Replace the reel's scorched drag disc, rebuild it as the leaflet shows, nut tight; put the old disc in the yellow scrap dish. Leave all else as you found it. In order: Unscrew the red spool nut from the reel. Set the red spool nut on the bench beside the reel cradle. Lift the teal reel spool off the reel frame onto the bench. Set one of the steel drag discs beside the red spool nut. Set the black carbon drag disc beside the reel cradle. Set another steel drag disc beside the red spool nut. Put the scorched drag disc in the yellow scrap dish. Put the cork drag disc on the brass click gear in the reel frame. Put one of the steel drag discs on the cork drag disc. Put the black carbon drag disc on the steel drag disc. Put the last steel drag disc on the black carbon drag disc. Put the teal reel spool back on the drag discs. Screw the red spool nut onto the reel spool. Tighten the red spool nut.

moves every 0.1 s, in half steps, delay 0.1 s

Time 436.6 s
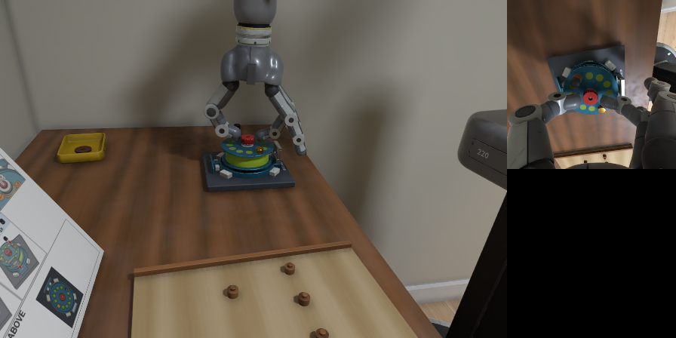C527 R502567419500600501600500510031t500471658i530603672m500525660r470603672e569430391

R501500502500396500500t500501500i500512491r500512490
R500500500498394501500i500510492r500509493
R498502501500396500500
R498502501500396500500i500503497r500503498
R498500501500394500500i500505496e511504530
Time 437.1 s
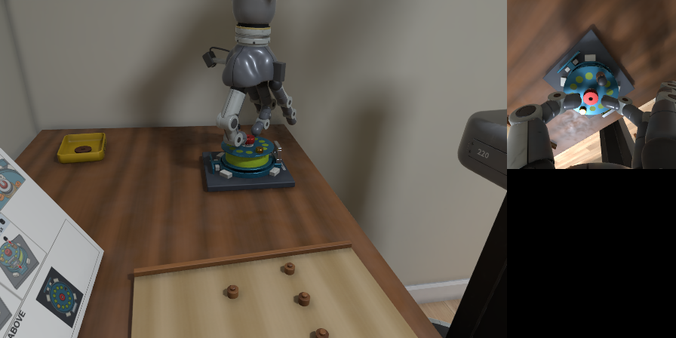C527 R501567419500600500545500589031t500472658i530620661m500526660r470624658e570430397

R498500501500396500500
R499500503500396500500i500503497
R500500500500396500500i500504496
R500502500499396498500
R499502498499396498500e507508532
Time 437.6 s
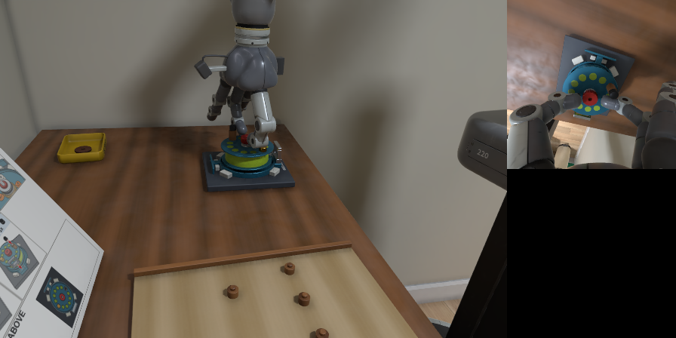C527 R501567419500600500448499585031t500472658i530620661m500526660r470625657e573431404

R497502499500396500500
R500500500500396500500
R501500497500394500500
R499502498500396500500e512510532
R500502500500396500500
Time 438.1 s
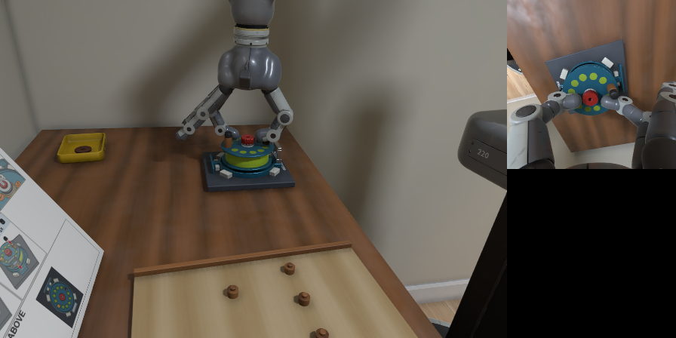C527 R501568419500600500400500501031t500472658i530621660m500526660r470625657e575433412

R500500500500396500500
R501502497500396500500
R501502497502396499500
R502502499502396499500e510516533
R502502499499394498500
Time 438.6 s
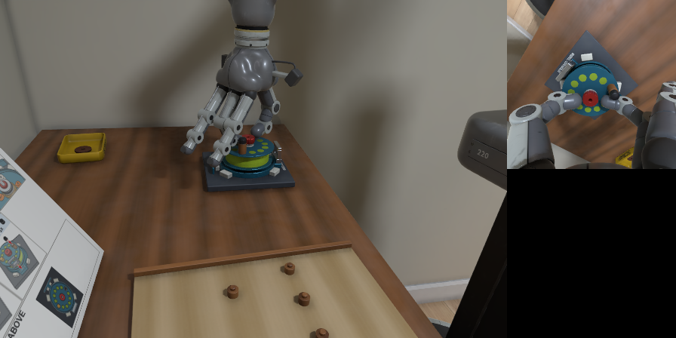C527 R501568419500600500446500416031t500472658i530621660m500526660r470625657e578436420

R503500501499396498500
R500500500500396500500
R502502499500402500500
R502502499500440500500
R500500500
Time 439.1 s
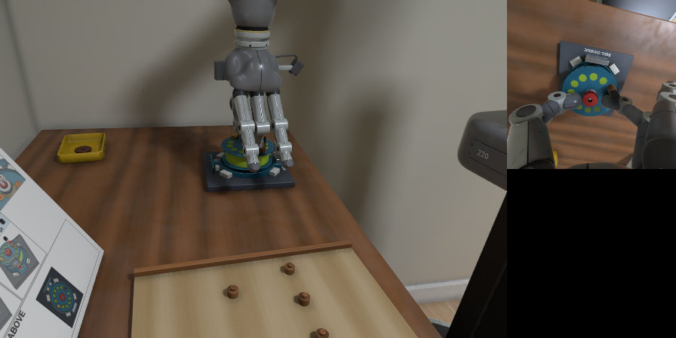C527 R501568418500600500541500409031t500472658i530621660m500526660r470625657e580441428

hold
R500500500500500500500
hold
hold
R500500500500502500500t500504500i500504497m500496500
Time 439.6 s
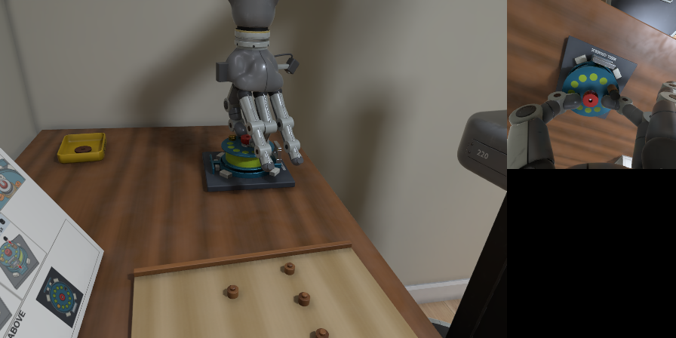C527 R501568419500600500549500413031t500472658i530621660m500526660r470625657e580441429

R500500500500504500500t500505500m500495500
R500500500500504500500m500495500
R500500500500504500500t500499500m500495500
Rt500499500m500499500
R500500500500504500500t500505497i500497503m500490495r500498502
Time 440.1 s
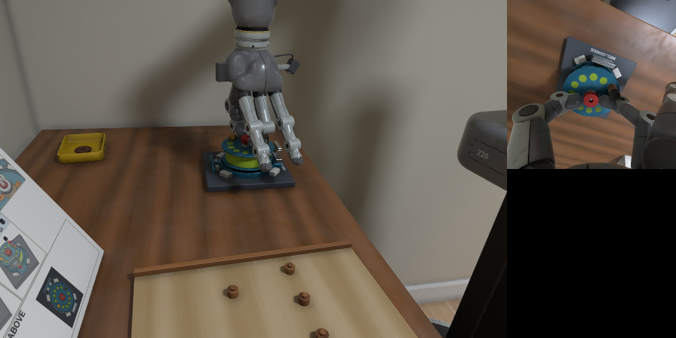C527 R501568419500600500546500411023t500475658i530624657m500522660r470625657e580441429

R500500500t500513493i500493506m500481489r500494505
R500500500500502500500t500517491i500493506m500474484r500491508
R500498500500504500500i500492506m500476485r500492507
R500498500500506500500t500517492i500492506m500474485r500492506
R500498500500514500500i500492506r500492506e501500502
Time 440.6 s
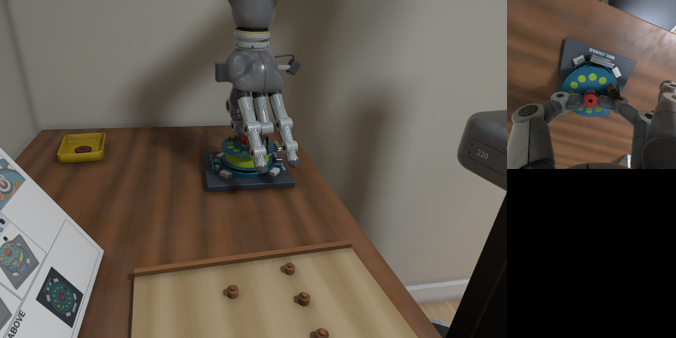C527 R501569418500600500544500410020t500476657i530617663m500519659r470617664e580441428

R500498500500528500500i500492505
R500498500500558500500i500492505r500498501
R500500500500586500500i500493504
R498500501500598500500i500493504
R498500501500600500500i500494503r500497502e491488473
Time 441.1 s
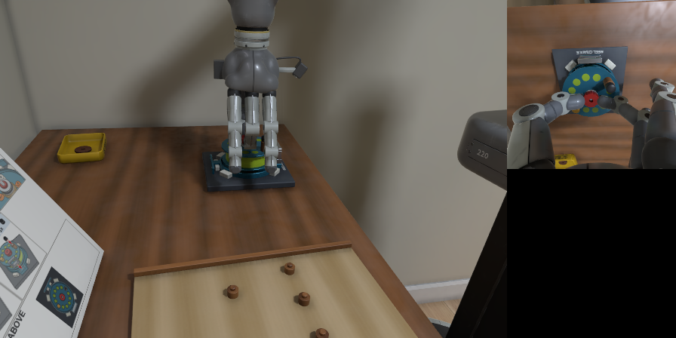C527 R501568418500600500502500400019t500477657i530605671m500520660r470608670e579439425

R498500501500600500500i500495503r500495503
R498498501500598500500i500496502
R498498501500598500500
R498500501500600500500e492490475
R501500502500600500500i500498500m500473484r500498501
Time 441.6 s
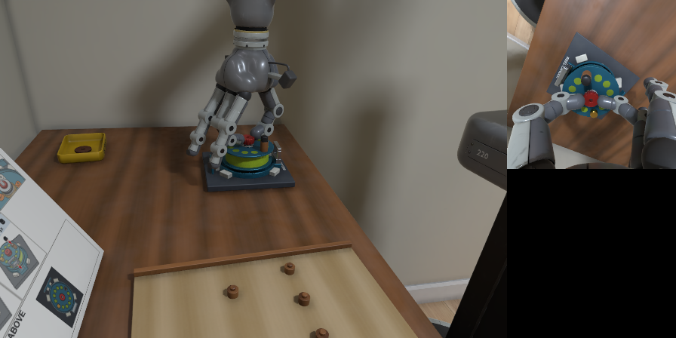C527 R501568419500600500419500441019t500477657i530598675m500519660r470603673e576435417

R501498502500600500500
R499500503500600500500i500498501
R499500503500600500500e493494479
R501500502500600500500r500498501
R501500502500598500500
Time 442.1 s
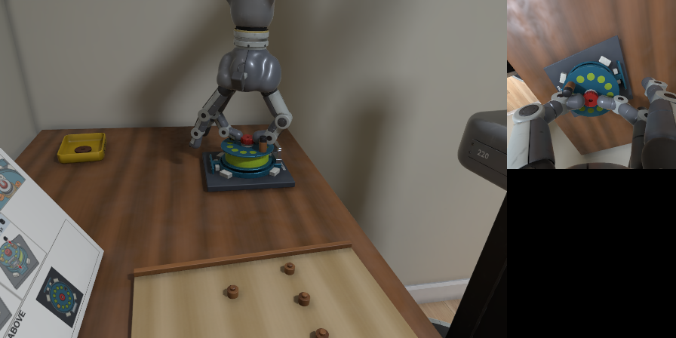C527 R501568419500600500406500533019t500477657i530595676m500519660r470602674e574433410

R501500502500598500500
R501500502500600500500
R500500500500600500500e493494479
R500500500500600500500
R501500502500600500500
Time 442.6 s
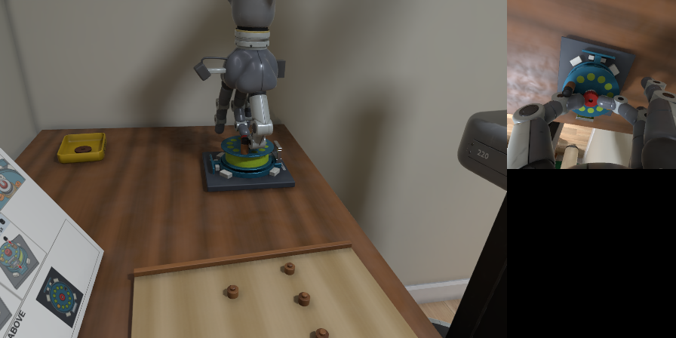C527 R501569419500600499482501598019t500477657i530595677m500519660r470600674e571432402

R500500500500600500500
R500500500500600500500e495498478
R500500500502598499500
R500500500502600499500
R499500498500600500500
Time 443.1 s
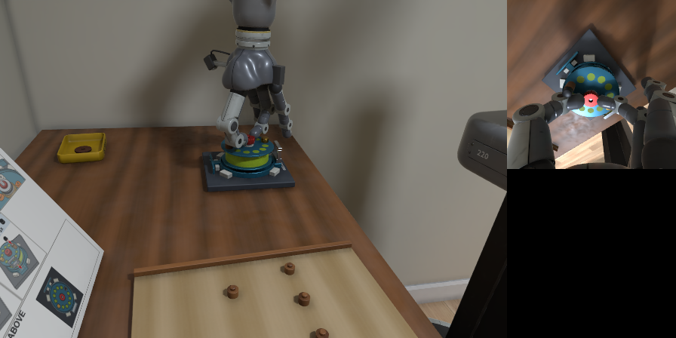C527 R502569419500600500563500577019t500477657i530595677m500519660r470600675e569431396

R502500499500598500500
R499500498500592500500e493498483
R499500498500558500500
R501500502500520500500
hold
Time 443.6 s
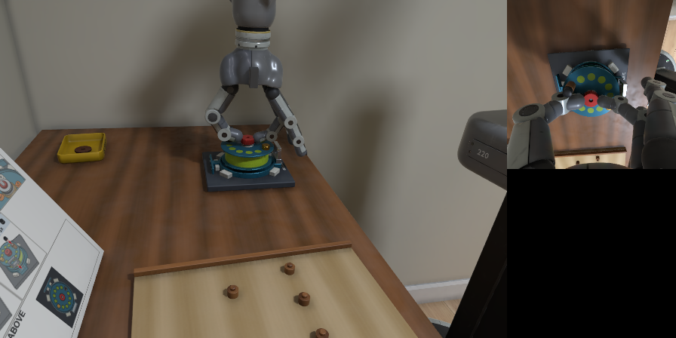C527 R501569419500600500600500506019t500477657i530595677m500519660r470600675e567431391

hold
R500500500500498500500t500514493m500477486r500499500
R500500500500496500500t500506497m500489495
Rt500499500m500500501r500501500
R500500500500490500500t500498500m500501500r500501500
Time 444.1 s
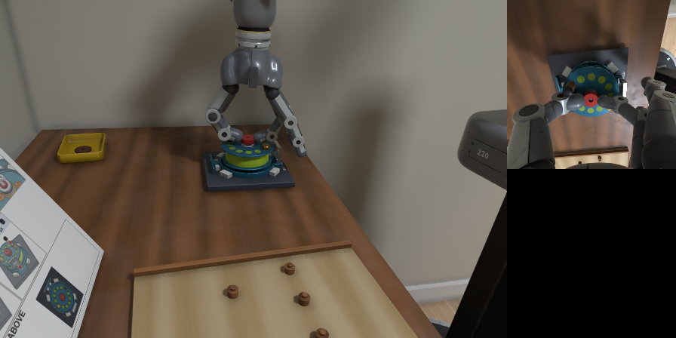C527 R502569419500600500600500506019t500477657i530595677m500520660r470599675e567431391

R500500500500454500500t500497500m500502500
R501500502500416500500t500496500m500503499
R501500502500400500500t500495500i500512493m500505499r500510494
R500500500500398500500i500517491r500513492
R500500500500398500500t500499501i500519489r500513491e510504528
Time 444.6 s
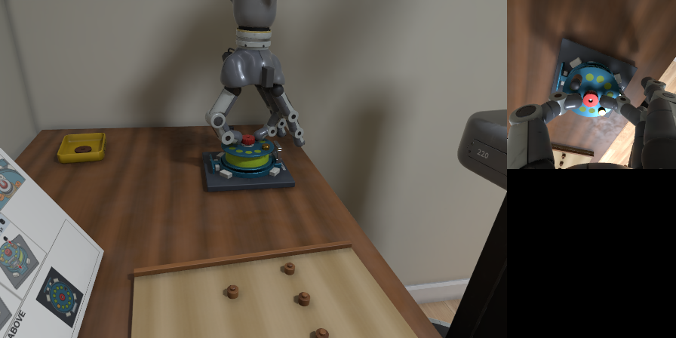C527 R502568419499600500582500557028t500472657i530597676m500524660r470602674e569431394

R499500503502398499500i500516489m500501500r500511492
R499500503500396500500i500511491r500511491
R497500499499396498500t500501500i500509492r500510492
R498500501500398500500i500506495e508504529
R498500501500398500500i500504497
